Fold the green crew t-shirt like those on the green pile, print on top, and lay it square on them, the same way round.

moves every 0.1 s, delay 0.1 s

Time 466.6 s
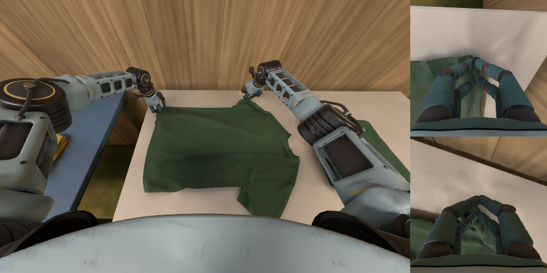C559 R559628400494591540596494528000t519497630i519505633m481507633r481491633e576569302 L441634382509597521501479598000t519500629i519488633m481493632r481504631e413551303 E500558

R505487501
R504490500
R502494499500501500500
hold
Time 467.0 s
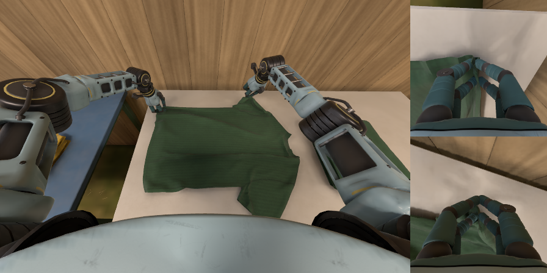C558 R560624401494591540596494528000t519497630i519505633m481507633r481491633e576567303 L441634382509597521501479598000t519500629i519488633m481493632r481504631e413551303 E500558

hold
hold
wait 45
R500491494 L499493496501500501500
R500483489499501500500 L499488494502500501500
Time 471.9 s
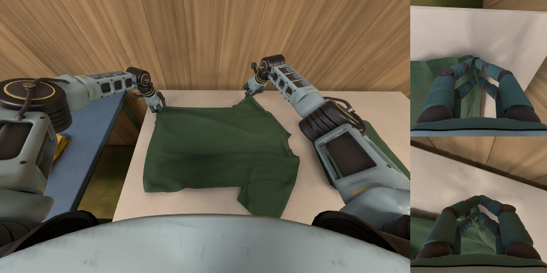C559 R560624401494591540596494528000t519497630i519505633m481507633r481491633e576567303 L441634382509597521501479598000t519500629i519488633m481493632r481504631e413551303 E500558

R500476483 L499485492503500501500
R500474479499502501500 L499485490503500501500
R500474476500502501500 L500488489502500501500
R500475474500502501500 L500489488502500501500
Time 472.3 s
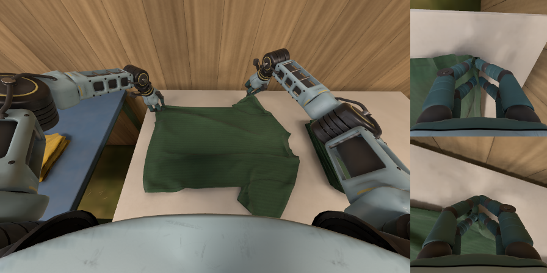C558 R560617396495592540596494526000t519497630i519505633m481507633r481491633e583567301 L441630380508597524501476597000t519500629i519488633m481493632r481504631e410547301 E500558

R501477472499502500500e524502486 L500490487502500501500
R501479470499503500500 L500491486503500501500
R500481467 L499491486
R500482466499503501500r500546461 L500493485502500501500
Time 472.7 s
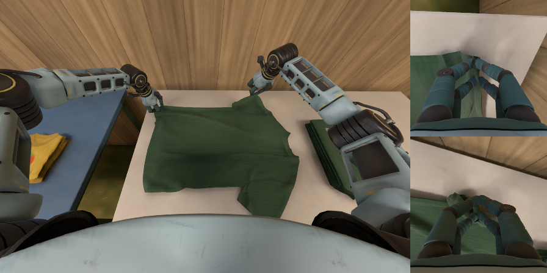C558 R560609387496591540597494523000t519497630i519505633m481507633r481491633e593567296 L441627376507596526502474596000t519500629i519488633m481493632r481504631e405543299 E500558

R500486465 L500493485502499501500
R500488464499502501500 L500495484502500501500
R500490463499502500500 L500496484503500501500e488498491
R500492462499503500500 L500497483e487501490
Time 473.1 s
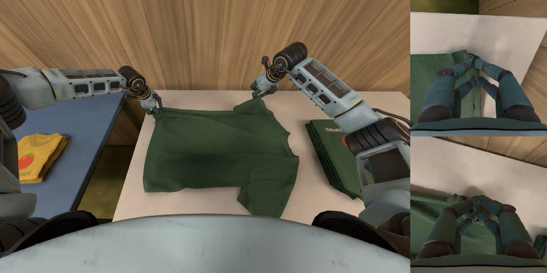C558 R560604376496591540598495521000t519497630i519505633m481507633r481491633e601567290 L441625371506596529502471596000t519500629i519488633m481493632r481504631e401540296 E500558

R500495462498503500500 L500497483503499501500e488502491
R500498462 L499498483e489501491
R500501461498502501500 L500500483502500501500e491498492
R500503461499502501500 L500501483502500501500
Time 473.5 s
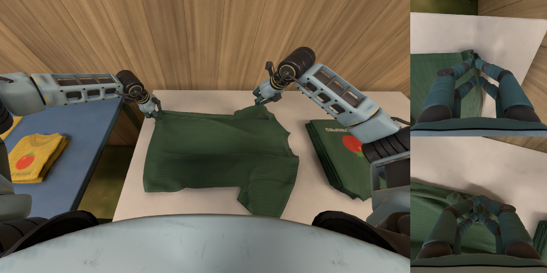C558 R560603364497592539598495518000t519497630i519505633m481507633r481491633e608567284 L441624366504595532501468595000t519500629i519488633m481493632r481504631e397540292 E500558

R500506462499503501500 L500502483502500501500
R500508463499503500500 L500503483502500501500e491504492
R499511464 L500504484502500500500e491506492
R499514465499502500500 L500505485503500500500e491508492
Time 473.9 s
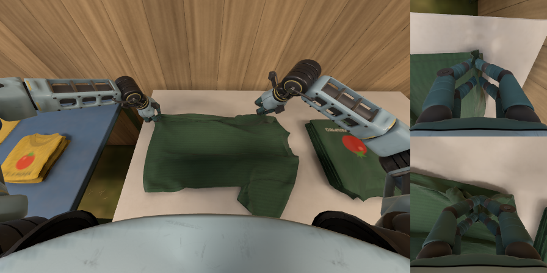C558 R560605351498592539599496515000t519497630i519505633m481507633r481492633e614567276 L441625361503594534502466594000t519500629i519488633m481493632r481504631e394540290 E500558

R499516466499502500500 L500506485503499501500e492508493
R500517467499503501500 L500507486e493507494
R500519469 L499508486502500501500e496503496
R501521472499503501500 L500508487503500501500e496503496
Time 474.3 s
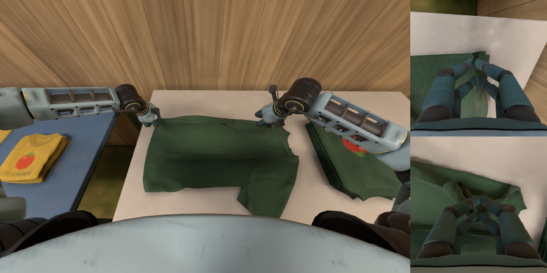C558 R560610340499592539599496513000t519497630i519505633m481507633r481492633e618566270 L441627356502593536501463593000t519500629i519488633m481493632r481504631e391543287 E500558

R500524474 L500509488e496505496
R500525476499502500500 L500509489503500501500e497509497
R500527479499502500500 L500510490e495512496
R500528481499503500500 L500511491503500501500
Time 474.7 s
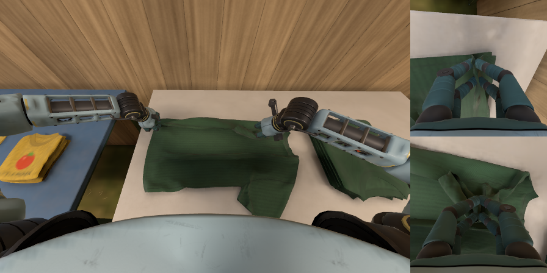C558 R560618332499592538599497510000t519497630i519505633m481507633r481492633e620566264 L441630353502592539502461592000t519500629i519488633m481493632r481504631e389544286 E500558

R500529484 L500512492
R500528486499502500500 L500512493503499501500
R500520491 L500508495
R500510495500501500500
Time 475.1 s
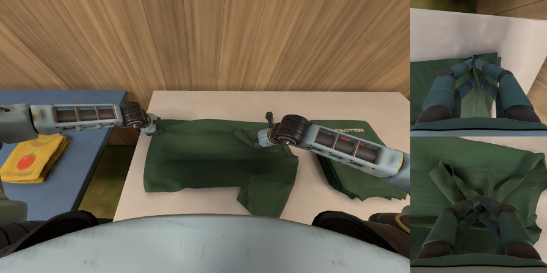C558 R560629327500593537600497507000t519497630i519505633m481507633r481492633e621568261 L441635350501591542502458591000t519500629i519488633m481493632r481504631e388548285 E500558

hold
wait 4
R500500500 L500499500
hold
L501499500
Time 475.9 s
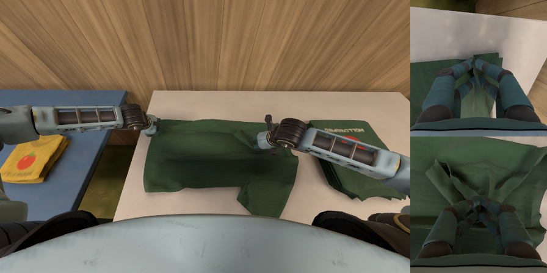C558 R560631326501593537600497507000t519497630i519505633m481507633r481492633e621568261 L441636350500591542502458591000t519500629i519488633m481493632r481504631e388549285 E500558

R500500500
hold
L500500499
hold
hold
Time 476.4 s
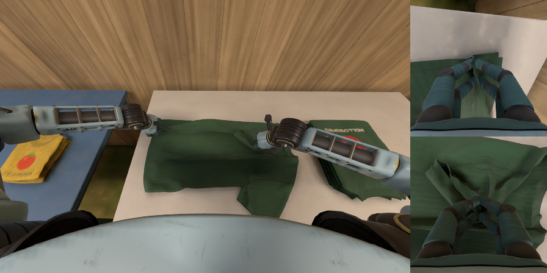C558 R560631327500593537600497507000t519497630i519505633m481507633r481492633e621569261 L441636350500591542502458591000t519500629i519488633m481493632r481504631e388549285 E500558

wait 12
R499501497 L499500498
R499503494 L499500496
R498505492 L499500495
R498506492 L499500494
R498506492 L499500494
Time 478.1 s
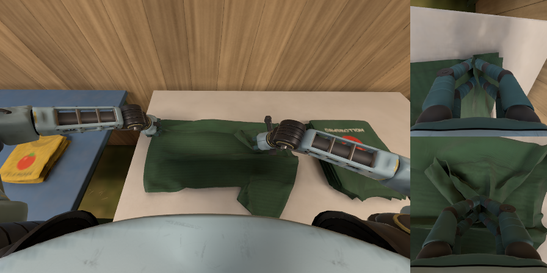C558 R560632325501593537600497507000t519497630i519505633m481507633r481492633e621569260 L441636349500591542502458591000t519500629i519488633m481493632r481504631e388549284 E500558

R499505493 L499501494
R499504494
L499500497
hold
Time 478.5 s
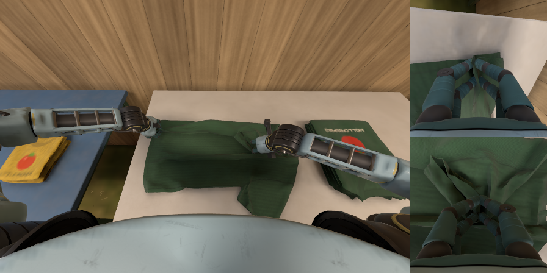C558 R559634323501593538600497507000t519497630i519505633m481507633r481492633e621569260 L440636348500591542502458591000t519500629i519488633m481493632r481504631e387549283 E500558

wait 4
Li500546463
Rt500523484i500461467m500460467r500541468 Lt499479485i500542468m500537470r500466472
R500499500t500503495i500484487m500483487r500518487 Lt499499496i500521486m500515488r500488490
Rt500482501i500513498m500512498r500490498 L500499499t499520501i500493497m500488498r500515500
Rt500478501i500523499m500521499r500480499 Lt499525502i500484498m500480499r500524501
